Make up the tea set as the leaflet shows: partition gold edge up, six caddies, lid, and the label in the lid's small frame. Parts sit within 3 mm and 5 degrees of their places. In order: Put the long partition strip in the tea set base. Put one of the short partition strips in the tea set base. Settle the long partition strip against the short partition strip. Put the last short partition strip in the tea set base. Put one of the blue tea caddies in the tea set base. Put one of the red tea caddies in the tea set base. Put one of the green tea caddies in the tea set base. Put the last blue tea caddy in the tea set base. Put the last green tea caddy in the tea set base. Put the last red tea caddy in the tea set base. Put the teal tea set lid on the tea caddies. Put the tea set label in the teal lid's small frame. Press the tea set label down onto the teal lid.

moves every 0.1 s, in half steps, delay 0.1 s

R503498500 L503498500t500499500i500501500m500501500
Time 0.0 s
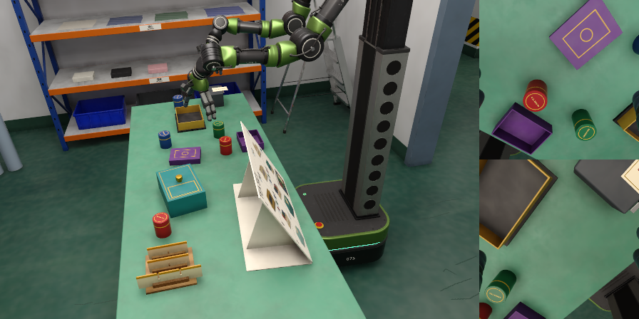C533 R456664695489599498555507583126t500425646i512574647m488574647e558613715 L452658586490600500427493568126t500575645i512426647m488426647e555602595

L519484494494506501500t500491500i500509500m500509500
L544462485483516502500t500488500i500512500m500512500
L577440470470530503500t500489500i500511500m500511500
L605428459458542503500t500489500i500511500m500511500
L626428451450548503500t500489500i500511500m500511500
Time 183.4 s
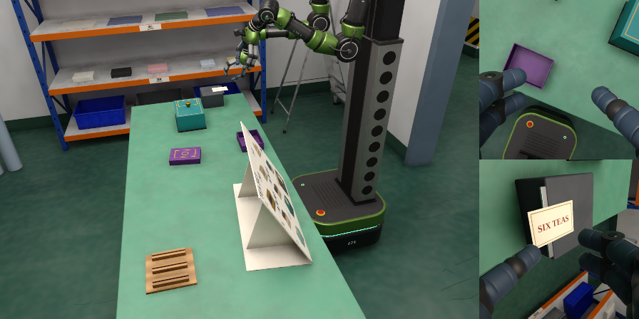C533 R478680732430570484432428484032t500475646i512524646m488524647e592620742 L496632637468593481449500586057t500538646i512464646m488464646e601618634

R513546500487502550500t500506498i500497499m500496499
R510546500489502552500t500501500i500499500m500499500
R507544500489502552500
R504542501489502552500
R503538500489502549500t500499500
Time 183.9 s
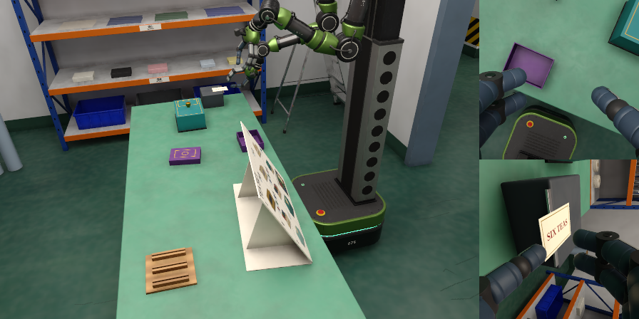C533 R479689732411542480459409491023t500480645i512520646m488520646e602619742 L497632637468593481449500586057t500538646i512464646m488464646e601618634

R496534499491502538500
R486530499494502525500
R472520497
R465510494
R472504494
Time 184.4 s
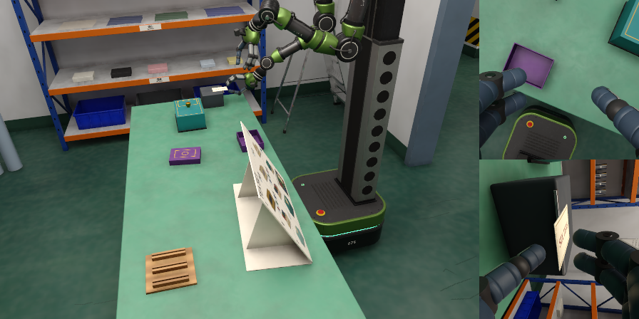C533 R476696731404518480483402496024t500479645i512520646m488520647e599619742 L497632637468593481449500586057t500538646i512464646m488464646e601618634

hold
R497500498
hold
hold
hold
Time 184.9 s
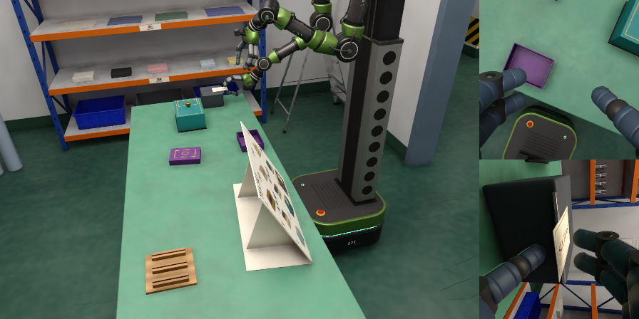C533 R473696731404517480483402497024t500479645i512520646m488520647e595619742 L497632637468593481449500586057t500538646i512464646m488464646e601618634

Rt500505500i500495500m500495500
hold
Rt500505500i500495500m500495500
Rt500505500i500495500m500495500
Rt500505500i500495500m500495500
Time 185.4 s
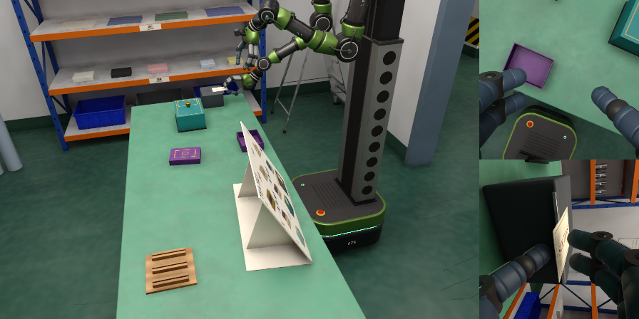C533 R473696731404518480483402497014t500484645i512515646m488515647e595619742 L496632637468593481449500586057t500538646i512464646m488464646e601618634

Rt500505500i500495500m500495500
Rt500505500i500495500m500495500
Rt500505500i500495500m500495500
Rt500505500i500495500m500495500
Rt500501500i500499500m500499500
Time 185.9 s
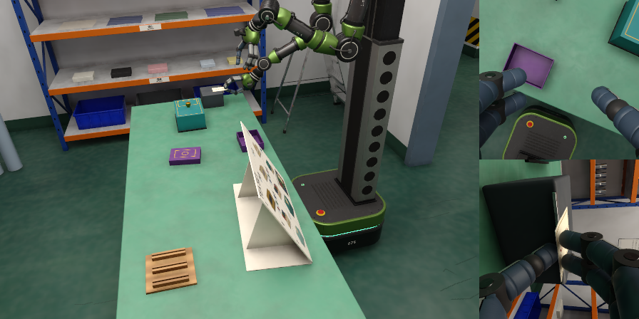C533 R473696731404518480483402497000t500492646i512508647m488508647e595619742 L496632637468593481449500586057t500538646i512464646m488464646e601618634

Rt500504498i500497498m500497498
Rt500507496i500495497m500494497
Rt500508496i500494497m500493497
hold
R501490498502498494500i500494498m500493497 L500514500501502498500
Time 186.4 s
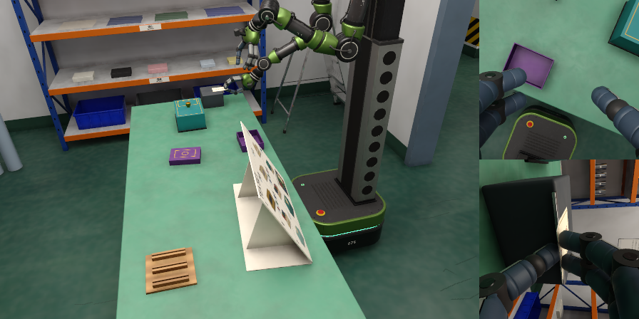C533 R473696731404518480483402497000t500493645i512508646m488508647e595619742 L496632637468593481449500586057t500538646i512464646m488464646e601618634

R498474499505498479500 L493544500502506494500
R496460499508498469500 L484576498504508488500
R494450498510500463500 L478600496505512484500
R493444500509502464500 L475612497504512481500
R491438498508502469500 L474616495504514481500
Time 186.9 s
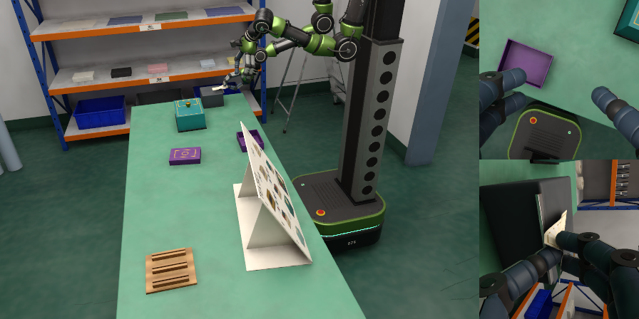C533 R472691730408534480467406492000t500495644i512506646m488506646e596619742 L494644637474595484454502589057t500538646i512464646m488464646e599618634

R499444482505498476500 L474616498504514481500
R515460449502490487500 L476612499504514481500
R533476415502482494500 L478600499505512484500
R547484390500476500500t500503499i500497499m500498500 L484582498502510487500
R552486377499474502500 L490558497502508491500
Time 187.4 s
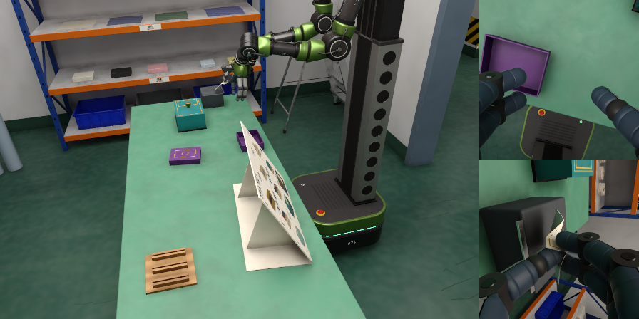C533 R474682721415547476455412487000t500495644i512506646m488505646e597619742 L488668637486598489463506593057t500538646i512464646m488464646e590616633

R555486372499472502500t500504498i500496498m500497499 L496532499501504496500
R556488370499472502500t500505498m500496498
R555486369499472502500i500495498
R555486369499472502500t500506498
R555486369499472502500m500496498
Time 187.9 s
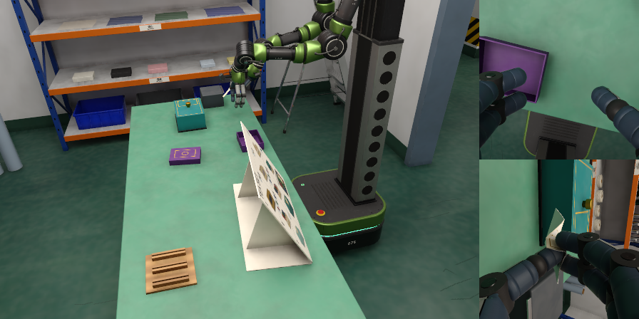C533 R485680695420546461459411479000t500495644i512506646m488505646e600619745 L487674637489599489465506594057t500538646i512464646m488464646e586614632

R554486366499472502500
R554486366497472500500
R555486369498472499500i500494497m500495498
R552488372498472499500
R549488384500474500500
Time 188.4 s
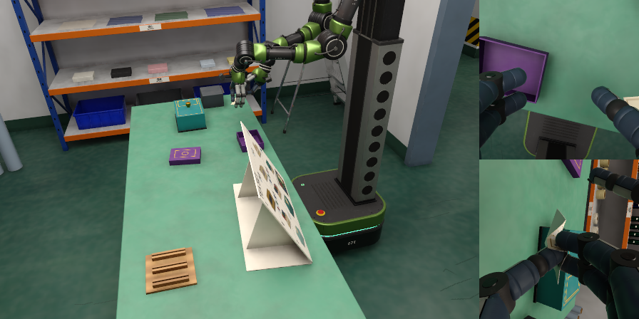C533 R496677667429545447464411472000t500496644i512506646m488505646e596619746 L487674637489599489465506594057t500538646i512464646m488464646e586614632

R543490402500478500500
R530492430499484502500
R519496461t500504498i500496498
R508496483t500503499i500497499m500497499
R504498495498498499500
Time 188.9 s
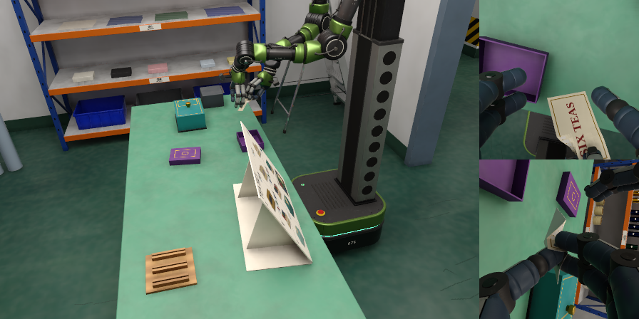C533 R502676651435545439468411468000t500496644i512505646m488505646e591620742 L487674636489599489465506594057t500538646i512464646m488464646e586614632

R503498500
Ri500496499
B501500499
B505503494
B513507484
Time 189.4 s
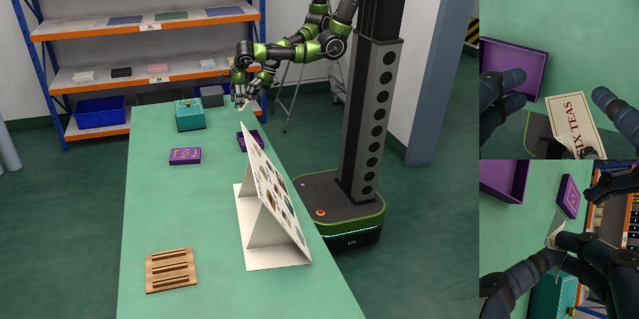C533 R503676650436545438468411469000t500495645i512505646m488505646e591620742 L487674637489599489465506594057t500538646i512464646m488464646e586614632

B523512471
B533516459
B542520450
B548522442
B553524436
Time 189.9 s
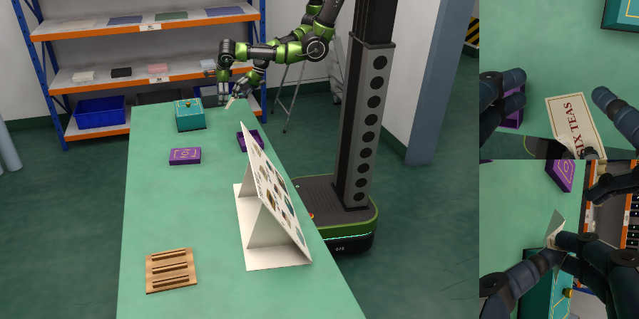C533 R484675656428545447464411473000t500495645i512505646m488505646e585620736 L467673645487599491478506597057t500538646i512464646m488464646e567614628

B556525432
B557526430
B556525431
B553524435
B549522441
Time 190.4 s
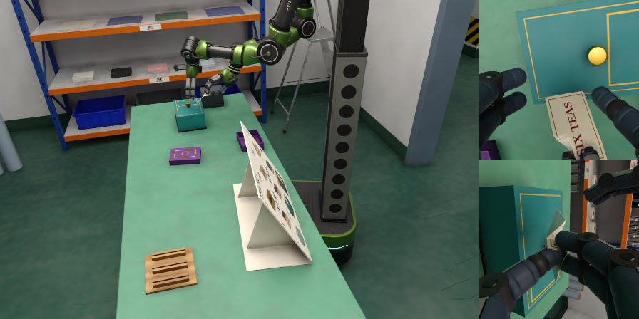C533 R452676674417545467458411483000t500495645i512505646m488505646e570620726 L433674667486599494503506600057t500538646i512464646m488464646e526614625

B542520448
B534517457
B525513468
B516508481
B506503492
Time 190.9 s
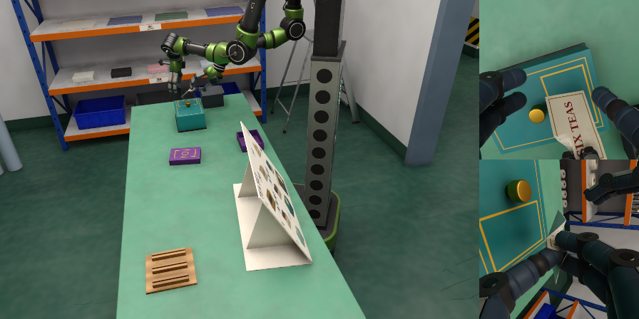C533 R434676689413545481456411490000t500495645i512505646m488505646e559620721 L414674685485599497519506598057t500538646i512464646m488464646e498615630

hold
hold
hold
hold
hold
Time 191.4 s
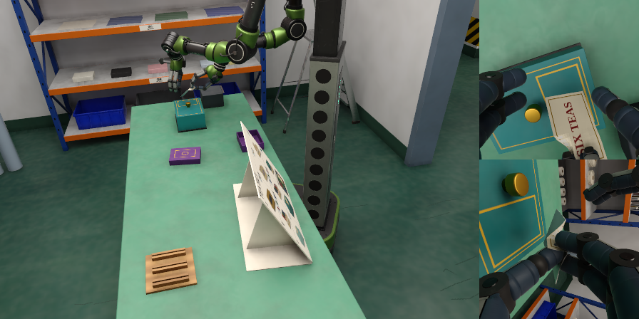C533 R435675690413545481456411491000t500495645i512505646m488505646e558620721 L415673686485599497520506598057t500538646i512464646m488464646e496614630

Ri500495498
hold
hold
Ri500496498
Rt500502499i500498499m500498499
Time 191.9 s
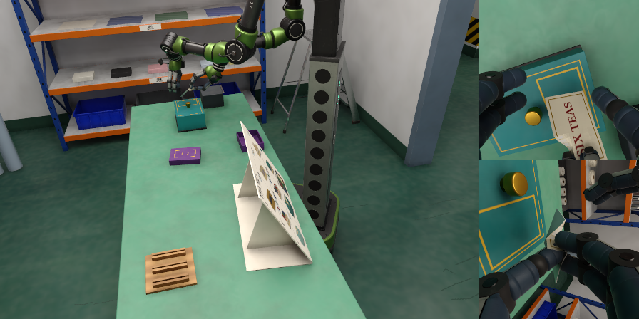C533 R434676690413545481456411491000t500495645i512505646m488505646e557620721 L414674686485599497520506598057t500538646i512464646m488464646e496614630

Rt500499500i500501500m500501500
Rt500498500i500502500m500502500
Rt500497500i500503500m500503500
Rt500496500i500504500m500504500
Rt500492500i500507500m500507500
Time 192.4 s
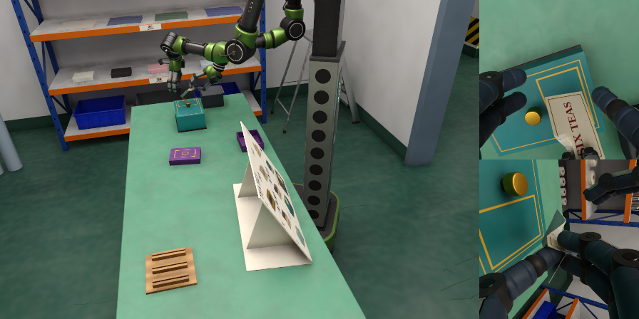C533 R434676690413545481456411491000t500493645i512508646m488507646e557620721 L414674686485599497520506598057t500538646i512464646m488464646e496614631

Rt500491500
Rt500492500
Rt500494501
hold
hold
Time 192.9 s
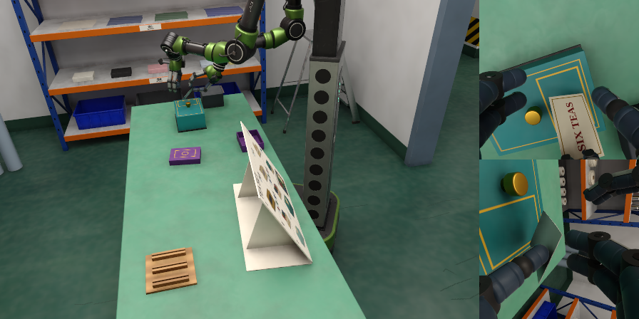C533 R434676690413545481456411491014t500482645i512514646m488513646e557620721 L414674686485599497520506598057t500538646i512464646m488464646e496614631

Rt500501500
hold
Rt500502500 Lt500496500i500503500m500503500
R498502496510492503500t500502500 L504504498500500497500t500488500i500512500m500512500
R493508492520482503500t500502500 L506510499499500494500t500488500
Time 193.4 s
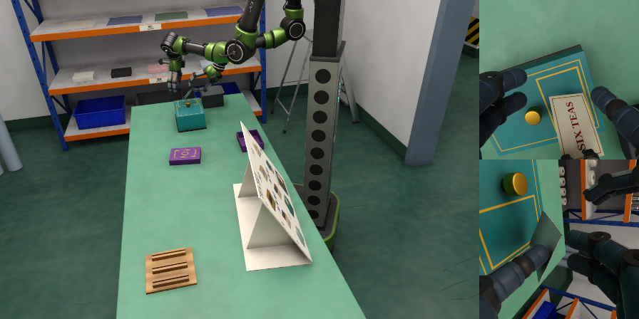C533 R434676690413545481456411490015t500482646i512514646m488514646e557620721 L414674686485599497520506598053t500535646i512465647m488465646e496614631

R490512490529472504500t500502500 L508514499499500492500t500498499i500501500m500501500
R488514489534470505500 L508514499499500492500t500494498i500504499m500504499
R488512489535468506500t500501500 L508512499499500492500t500499500i500501500m500501500
R490512490535470506500 L508512499498500493500t500495500i500504500m500504500
R492512491535470503500 L511514498498500493500t500494499i500505499m500505499
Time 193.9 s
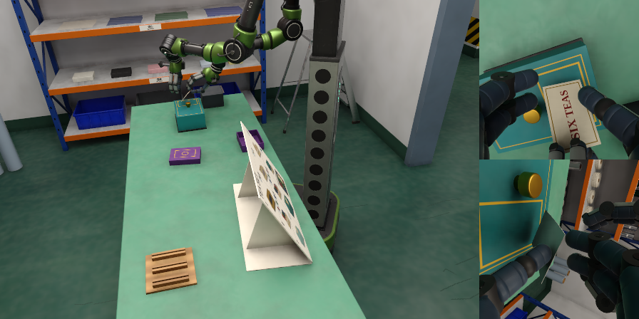C533 R432678688415547475462414467012t500485646i512514646m488514646e554619720 L415676686490599496520506598034t500525645i512474646m488474646e494614631

R494514491533472499500 L511514498498500493500t500491498i500507499m500506499
R498514493525480486500 L510514497499500492500t500501500i500500501m500499500
R501518496517488473500 L508512499500500493500t500504501i500499501m500499501
R501518498511496461500 L507512498500500493500
R501516498509498457500 L508512499499500494500t500502501
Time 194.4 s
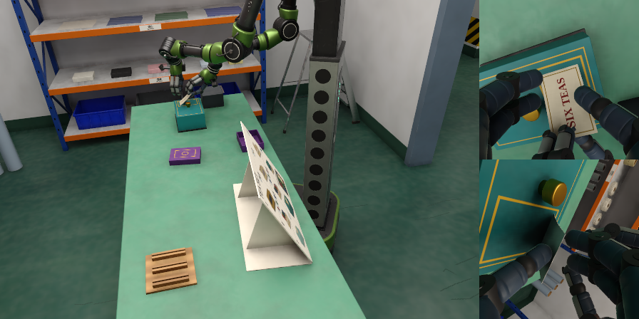C533 R431682686424558471464426443012t500485646i512514646m488514646e549619718 L417679686496600495520506598029t500523645i512477647m488477646e492613632

R503510500508500466500 L506510499499500494500
hold
hold
hold
hold
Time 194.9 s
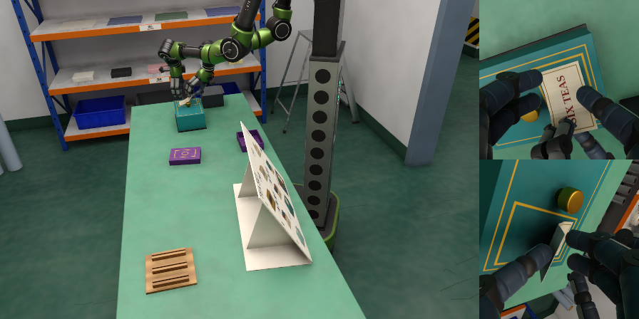C533 R431684686436572474452435441012t500485646i512514646m488514646e540618716 L418681685499600494521506598030t500524645i512477647m488477646e491613632

hold
hold
hold
hold
R502500501
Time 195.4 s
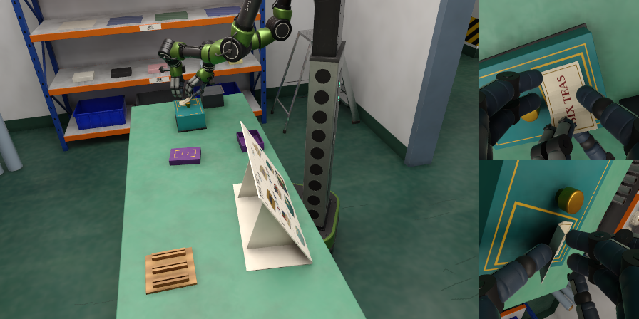C533 R431684686436572474452436440012t500485646i512514646m488514646e540618716 L418681685499600494521506598030t500524646i512477647m488477646e491613632

hold
hold
L503498500
Rt500499499 L504500501t500495500i500505500m500505500
R503502500 L510508503
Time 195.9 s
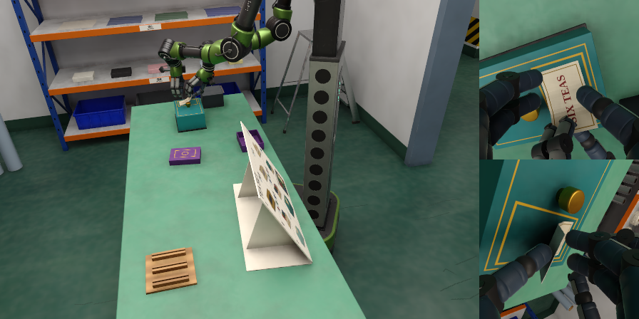C533 R431684686436572474452436440012t500485646i512514646m488514646e540618716 L418681686499600494521506598030t500524646i512477647m488477646e491613632

R504506501 L516516505t500495500i500505500m500505500
R504510501 L522522507t500495500i500505500m500505500
R506512502 L522524507499500502500t500499500i500501500m500501500
R506514502t500500501 L519524504t500496499i500504499m500503499
R506512502 L516524502t500499500i500501500m500501500
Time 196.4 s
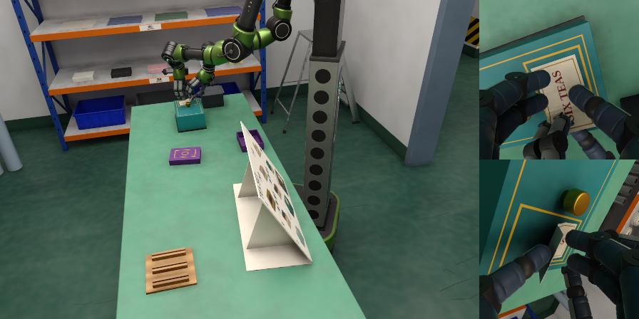C533 R432686687436572474452435440013t500484645i512514646m488514646e540618716 L421685687499600494521506598017t500517645i512484647m488483646e493613632

R504512501t500501501 L512522501t500497499i500503499m500502499
R504510501 L509522502t500494498i500504499m500504499
R503508500 L506520502t500492497i500506498m500506498
R503506500 L504520501
L503520500t500505502i500497501m500498501
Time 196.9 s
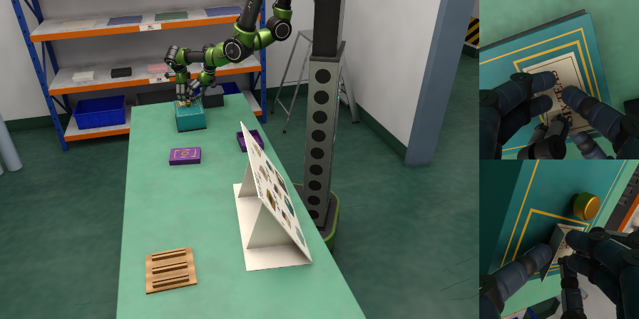C533 R432689687436572474452435440012t500485646i512514646m488514646e540618716 L423690687498600494521507598003t500509643i512490645m488489645e494614632

L503518500
L503512500m500497502
L503510500t500506503
Lt500507503m500499501
Lt500508504i500499501
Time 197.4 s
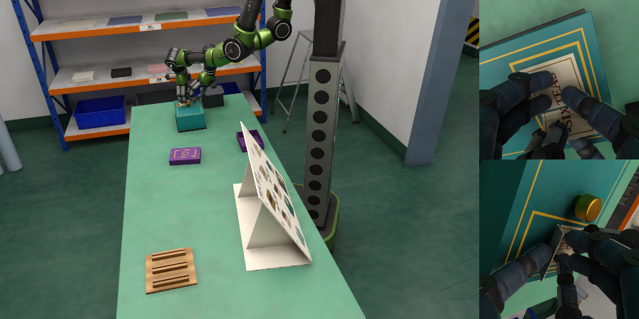C533 R433689687436572474452436440013t500484646i512514646m488514646e540618716 L423692687498600494521506598006t500510643i512487646m488487646e493613633

Rt500501499 Lt500509504
Lt500511504i500499501m500498501
Lt500512504
R503498500 Lt500513504i500498501
R504498501 Lt500514505
R507500500 Lt500514505
R509500502 Lt500515505m500498501
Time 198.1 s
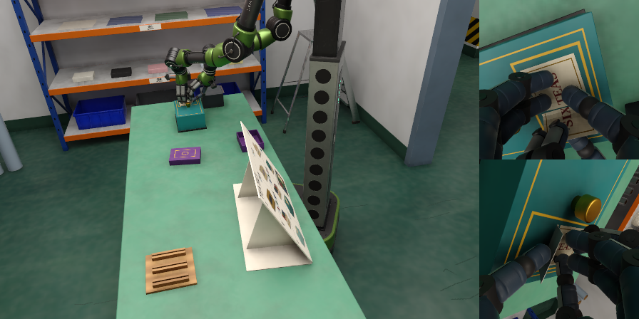C533 R433689687436572474452436440013t500484646i512514646m488514646e540618716 L422691687498600494521506598008t500511644i512486647m488486646e493613633

R509498502t500502499 Lt500515505
R510498503 Lt500516505
R513498502t500503499 Lt500516505
R516498505 Lt500517505i500500499
R522498507 Lt500517505
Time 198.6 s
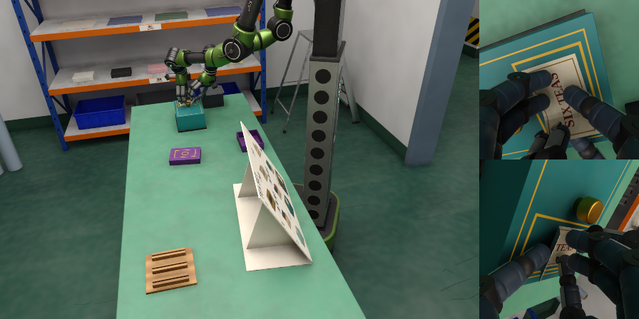C533 R434689687436572474452435440014t500483646i512514646m488514646e541618716 L422691687498600494521506598010t500512644i512485647m488485647e493613633

R527498507 Lt500518505m500500499
R532498507t500504498 Lm500501499
R531498505 Lt500517505
hold
R518496503
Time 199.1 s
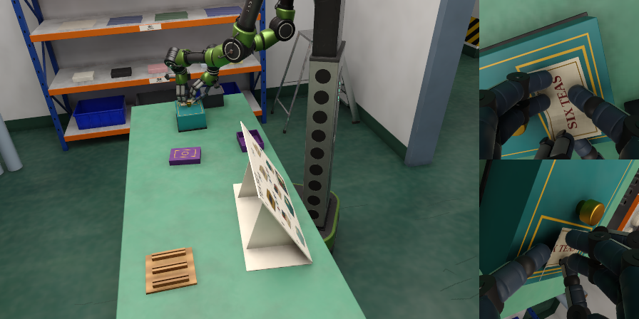C533 R436689688435571473453435441014t500484646i512514646m488514646e545619717 L423691687499600495521505598014t500516646i512486646m488485646e493613632

Rt500499500
Rt500498501 Lt500512503
hold
L503516500t500511503
hold
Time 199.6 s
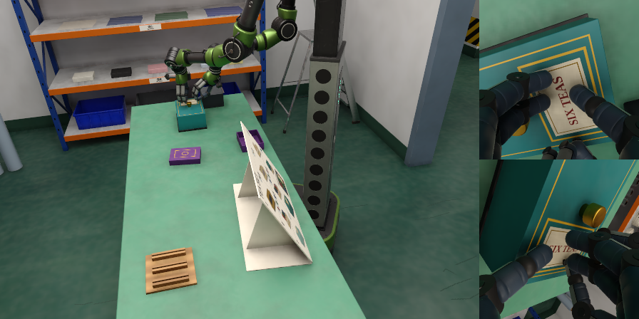C533 R439689688436572474452435440012t500485645i512514646m488514646e546619717 L423691687498600495521505598015t500518646i512486646m488486646e493613633

R499502502 Lt500511503
Lt500510503
hold
Lt500509502
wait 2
Lt500508503
R506496502
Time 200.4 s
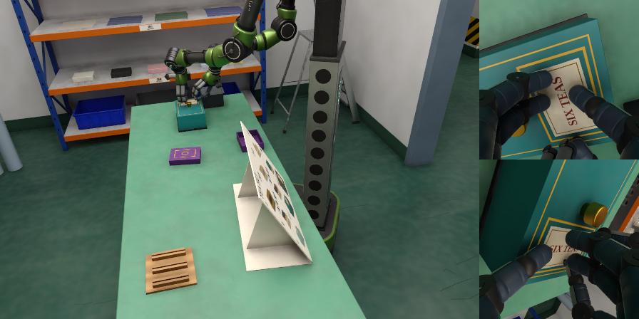C533 R438689688436572474452435440012t500485645i512514646m488514646e546619717 L423691687499600495521505598015t500517645i512486646m488486646e493613633

R524482505 Lt500508503
R543468509 Lt500507503
R554458510
R555454516 L504512498
R551448533 L509504502
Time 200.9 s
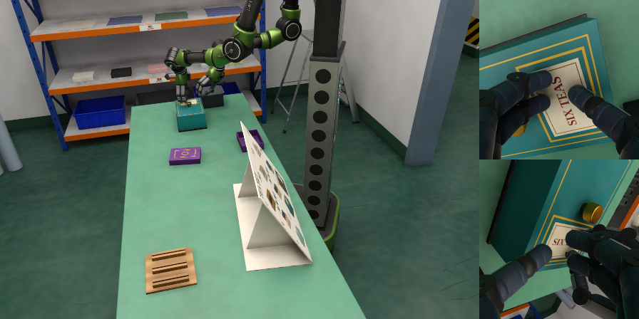C533 R445684689436572474452436440012t500485645i512514646m488514646e552619719 L423691687499600495521505598014t500516645i512486646m488486646e493613633

R546440552 L518496506496502499500t500507503
R548430570 L530494510
R550422580 L540494510t500505502
R554420582 L544498508
R553422579 L542504507t500500501
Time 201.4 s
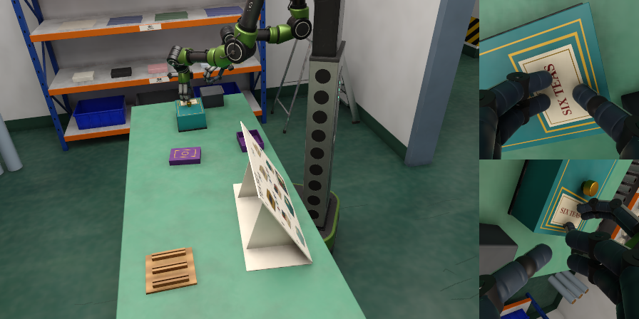C533 R455671702436572473452435441012t500485645i512514646m488514646e565619723 L426690689499600494522507597018t500521648i512486646m488486646e496614632

R544434568 L531512505t500499499
R533448552 L519518501t500498499
R519468531 L508526499t500498499
L505528496
L506528495
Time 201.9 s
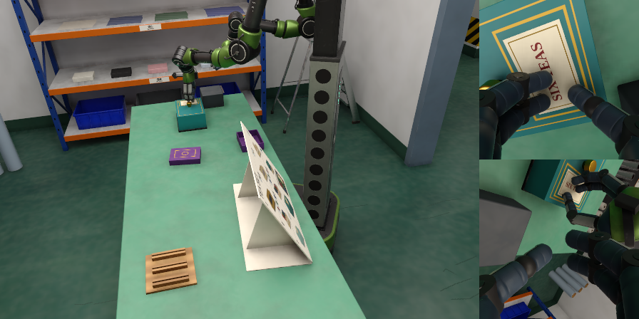C533 R462659713436572473452435441012t500485645i512514646m488514646e575618722 L431691690498600494522506597013t500516645i512486646m488486646e499615631

Lt500502501
Lt500503502
Lt500503501
Lt500499500i500502499m500503499
Lt500495499i500505499m500505499
Lt500494498i500505498m500506498
Li500504499
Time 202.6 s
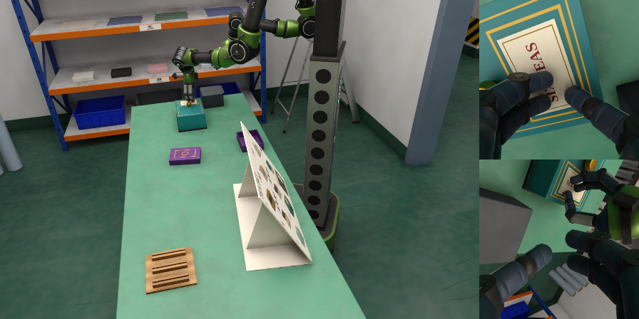C533 R463659714436572474452435441012t500485645i512514646m488514646e575618722 L431692691499600495522505597009t500513643i512487645m488487645e498615632

Lt500497500
R498500496
hold
hold
hold
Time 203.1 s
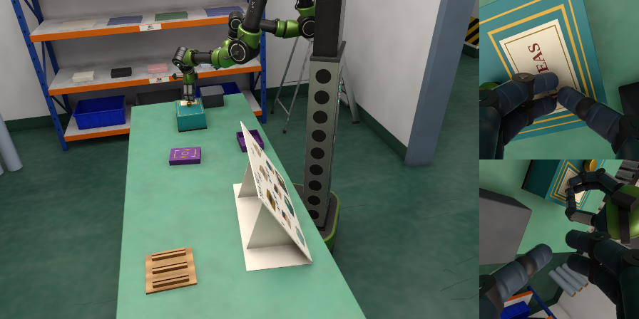C533 R462659713436572474452435440012t500485645i512514646m488514646e575618722 L431692690498600494522506597000t500507641i512491644m488491644e499615632

Rt500494500i500505500m500506500 L506490492498502499500t500503502i500499501m500499501
Rt500486500i500514500m500514500 L508460489500502500500t500504503i500498502m500498502
Rt500482500i500518500m500518500 L513424480504502511500t500505503m500497502
L517394470509502524500t500507503i500496502m500495502
L527386460514502535500
Ri500503500 L530386453516502542500i500497501
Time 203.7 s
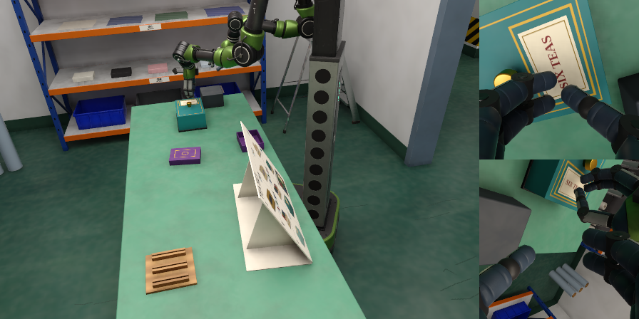C533 R462659713436572474452435441045t500468646i512530646m488530646e575618722 L432683688493600496522506597006t500512644i512489646m488489646e505617627

R504498498 L528398456516500539500
L520416463514500535500
L512446477509500522500
hold
L501490496502500504500
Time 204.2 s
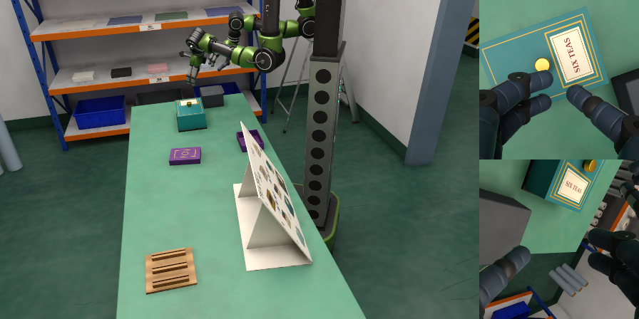C533 R462659713436572474452435440050t500466645i512533646m488533646e575618722 L436664680469595506522501597012t500515646i512486647m488486646e523620616

hold
hold
L504498498
hold
hold
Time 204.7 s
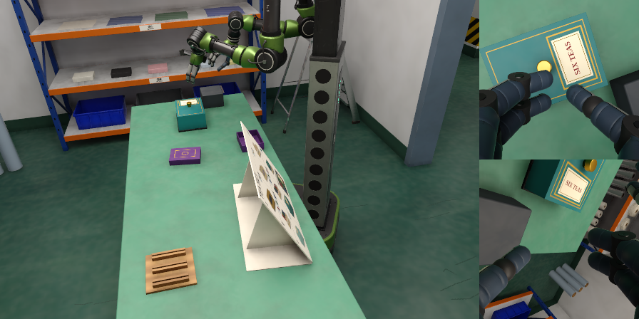C533 R462659713436572474452435441050t500466645i512533646m488533646e575618722 L436663680467594507522501598012t500515646i512486647m488486646e525620615

R504500501
hold
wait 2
R504498498
hold
hold
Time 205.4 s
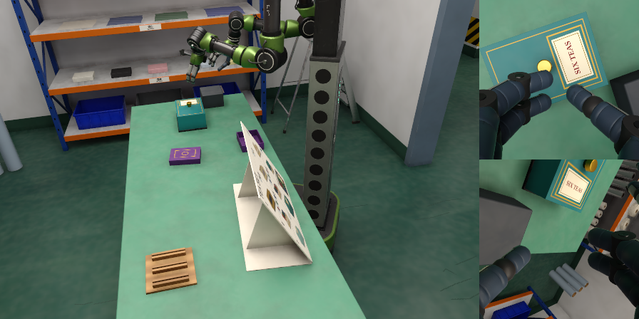C533 R463659713436572474452435441050t500466645i512533646m488533646e576618722 L436663680467594507522501598012t500515646i512486647m488486646e525620615

hold
hold
hold
hold
hold
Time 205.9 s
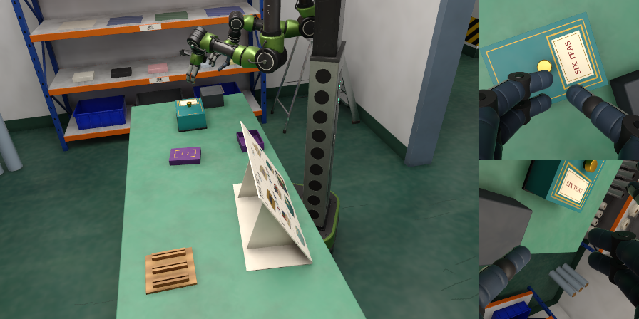C533 R463659713436572474452436441050t500466645i512533646m488533646e576618722 L436663680467594507522501598012t500515646i512486647m488486646e525620615

hold
hold
